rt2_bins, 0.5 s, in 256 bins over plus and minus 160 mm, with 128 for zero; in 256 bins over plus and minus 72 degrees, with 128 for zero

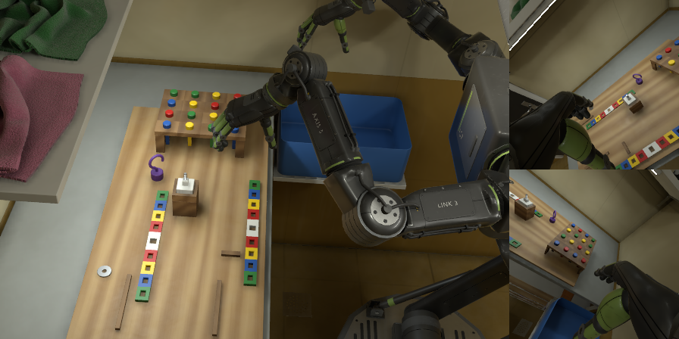R 421 -355 277, 0 0 -100, 100 0 0, 96, tips 15 -12 123, 21 106 124, 4 106 125, -13 107 122, -28 104 102. L 583 118 322, 0 0 -100, -100 0 0, 92, tips 15 12 123, 19 -106 124, 4 -85 123, -13 -91 122, -28 -98 105. Base. Camera 513 1119 1161, 3 -74 -67, -99 -10 6

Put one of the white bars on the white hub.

0 128 128 128 128 128 128 0 128 128 128 128 128 128 128 128 128 128 128 128 128 128 128 128 128 128 128 128 128 65 128 128 128 127 128 128 130 143 101 130 148 90 132 161 89 128 128 128
